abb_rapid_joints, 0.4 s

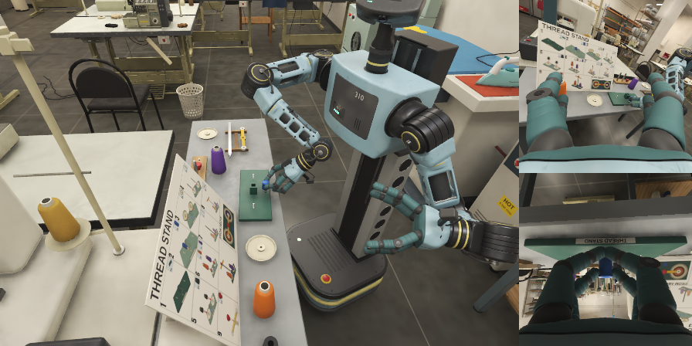R joints 94 -2 -121 120 53 -100 61, 368 -29 46, 66 -28 -70, 40 92 1, 0, tips 19 -6 127, 19 5 127, -19 17 131, -19 -17 131. L joints -20 19 67 129 118 -87 63, 330 367 278, 73 -68 -7, -62 -70 35, 112, tips 19 66 131, 19 -66 131, -19 -66 131, -19 66 131. Torso joints 619. Base. Camera 725 631 754, -32 -68 -66, -91 42 1
T_ROB_R: MoveAbsJ [94.4,-1.7,-121.1,119.8,53.4,-100.4,61.3], vmax, fine, tool0;
T_ROB_R: g_MoveTo 0.0;
T_ROB_R: Set_thumb [18.6,-5.9,127.5];
T_ROB_R: Set_index [18.6,5.4,126.5];
T_ROB_R: Set_middle [-18.6,16.7,131.0];
T_ROB_R: Set_ring [-18.6,-16.6,130.9];
T_ROB_L: MoveAbsJ [-20.4,18.9,66.9,128.9,118.3,-87.3,62.7], vmax, fine, tool0;
T_ROB_L: g_MoveTo 111.7;
T_ROB_L: Set_thumb [18.6,66.1,131.0];
T_ROB_L: Set_index [18.6,-66.1,131.0];
T_ROB_L: Set_middle [-18.6,-66.1,131.0];
T_ROB_L: Set_ring [-18.6,66.2,131.0];
Set_torso [619.1];
Set_base [0.0,0.0,0.0];

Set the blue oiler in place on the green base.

T_ROB_R: MoveAbsJ [93.4,-1.6,-121.6,118.8,53.0,-99.2,60.8], vmax, fine, tool0;
T_ROB_R: g_MoveTo 9.2;
T_ROB_R: Set_thumb [18.6,-11.6,130.1];
T_ROB_R: Set_index [18.6,12.9,129.7];
T_ROB_R: Set_middle [-18.6,11.2,129.5];
T_ROB_R: Set_ring [-18.6,-11.1,129.4];
Set_base [-0.1,0.1,0.0];
